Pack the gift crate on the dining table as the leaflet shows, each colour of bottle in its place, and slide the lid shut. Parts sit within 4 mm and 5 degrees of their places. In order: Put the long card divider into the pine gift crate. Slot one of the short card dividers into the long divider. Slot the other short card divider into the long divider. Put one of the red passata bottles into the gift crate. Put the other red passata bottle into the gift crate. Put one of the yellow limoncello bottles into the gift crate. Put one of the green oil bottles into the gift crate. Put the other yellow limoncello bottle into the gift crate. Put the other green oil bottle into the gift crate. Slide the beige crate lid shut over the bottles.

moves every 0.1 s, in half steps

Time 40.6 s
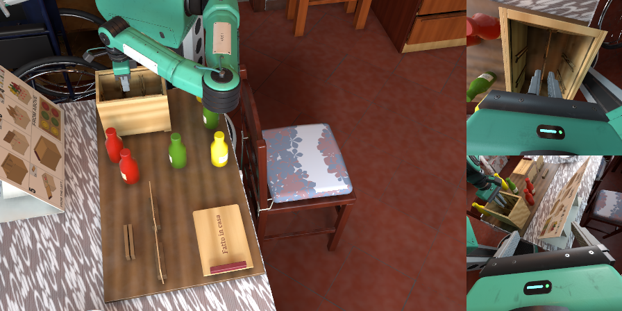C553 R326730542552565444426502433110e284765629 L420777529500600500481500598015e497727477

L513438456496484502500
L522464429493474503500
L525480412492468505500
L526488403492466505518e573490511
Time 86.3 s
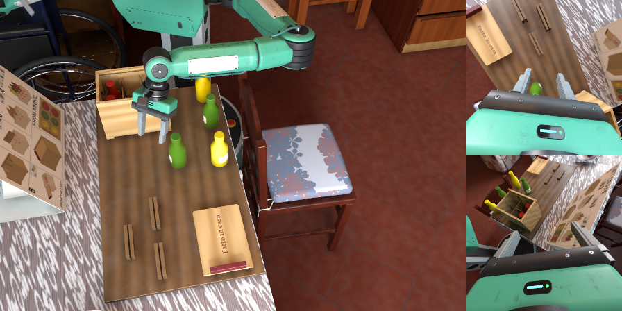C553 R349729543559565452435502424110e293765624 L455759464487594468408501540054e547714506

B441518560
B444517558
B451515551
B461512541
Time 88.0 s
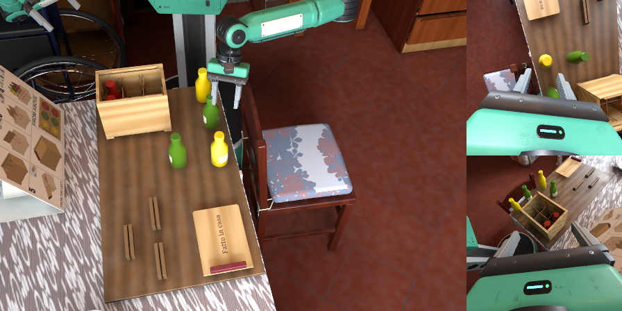C553 R380730550567565464451502413110e312765618 L500760493493594466402501521054e585714557

L492534497
L489546495499500502500
L487542494
L490534496
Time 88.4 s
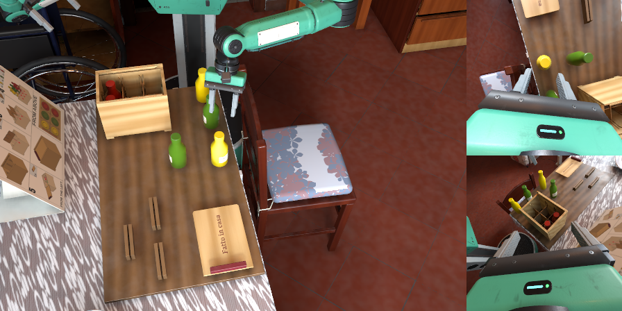C553 R380730549567565464451502413110e312765618 L498768491493594466402500521054e583718555

L494522498
hold
hold
L502498501
hold
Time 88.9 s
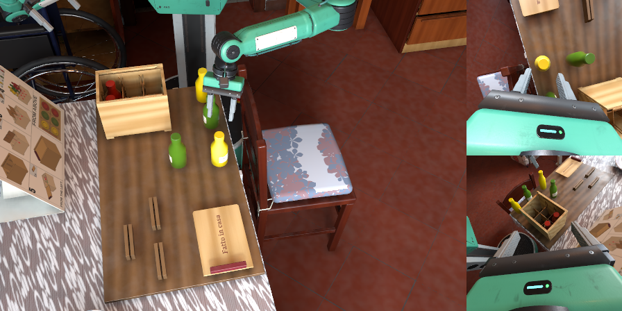C553 R380730550567565464451502413110e312765618 L497771491493594466402500521054e582719554

L502502501
L502520497499498502500
L502538489
L502548485
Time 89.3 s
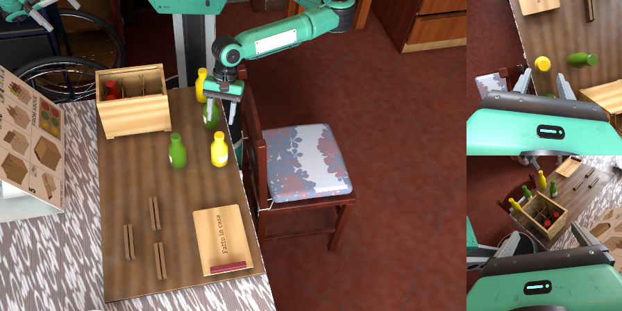C553 R380730550567565464451502413110e312765618 L497775490493594466402500520054e582722554

L501546484
L499540487
L499534490
L501528491e490510494
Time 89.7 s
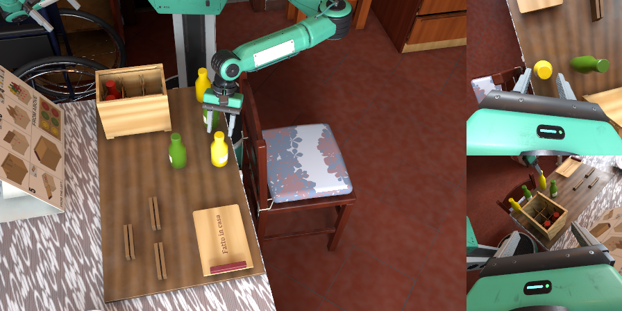C553 R380730549567565464451502413110e312765618 L496785486493594466402500520054e581726553

L500524493
L500514496
hold
hold
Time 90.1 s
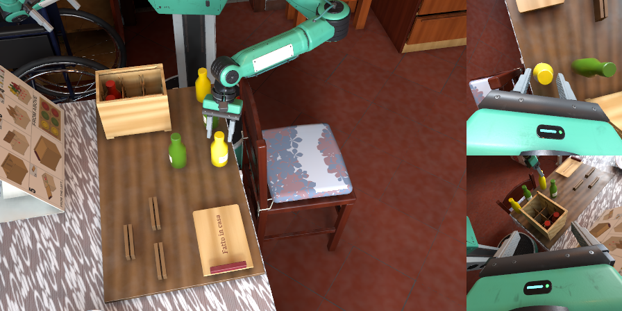C553 R380730549567565464451502413110e312765618 L496788485493594466402500520054e580727552

L502498504500500500460
L502498504500500500460
L502498501500500500460
L502498501500500500490
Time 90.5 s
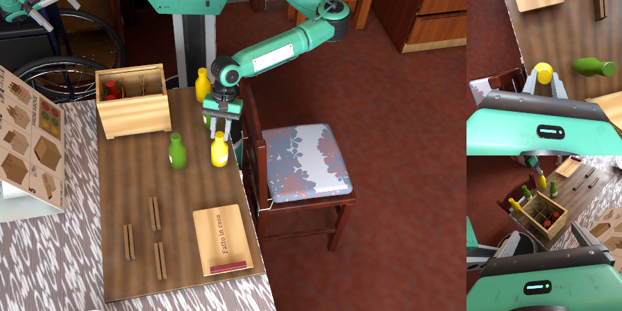C553 R380730550567565464451502413110e312765618 L496788485493594466402500520030e580727552

L502498501500500500490
L502498501500500500490
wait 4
L503486502
L500470504
